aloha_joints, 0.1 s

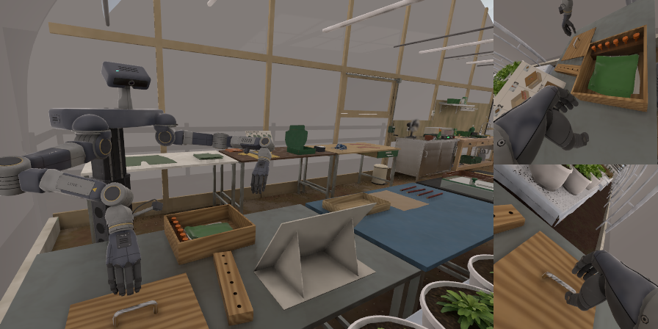R joints 74 82 -100 91 47 -61 67, 519 -446 125, 0 1 -100, 80 -60 -1, 38, tips 15 20 125, 21 74 125, 4 74 126, -12 74 122, -27 76 109. L joints 33 85 -81 38 116 -85 -81, 614 229 199, -1 0 -100, -9 100 0, 58, tips 15 -10 124, 21 -83 125, 4 -84 125, -13 -84 122, -28 -85 109. Torso joints 624. Base. Camera 1006 -855 589, -37 90 -23, 92 39 3
[0.577, 1.485, -1.415, 0.672, 2.032, -1.492, -1.407, 0.61, 0.015, -0.010, 0.124, 0.021, -0.083, 0.125, 0.004, -0.084, 0.125, -0.013, -0.084, 0.122, -0.028, -0.085, 0.109, 1.294, 1.425, -1.754, 1.587, 0.825, -1.071, 1.174, 0.40, 0.015, 0.020, 0.125, 0.021, 0.074, 0.125, 0.004, 0.074, 0.126, -0.012, 0.074, 0.122, -0.027, 0.076, 0.109, 0.624, 0.000, 0.000, 0.000]

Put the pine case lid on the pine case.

[0.577, 1.485, -1.415, 0.673, 2.032, -1.491, -1.407, 0.61, 0.015, -0.010, 0.124, 0.021, -0.083, 0.125, 0.004, -0.084, 0.125, -0.013, -0.083, 0.122, -0.028, -0.085, 0.109, 1.272, 1.372, -1.793, 1.518, 0.767, -1.015, 1.188, 0.40, 0.015, 0.020, 0.125, 0.021, 0.074, 0.126, 0.004, 0.074, 0.126, -0.012, 0.074, 0.122, -0.027, 0.076, 0.109, 0.624, 0.000, 0.000, 0.000]
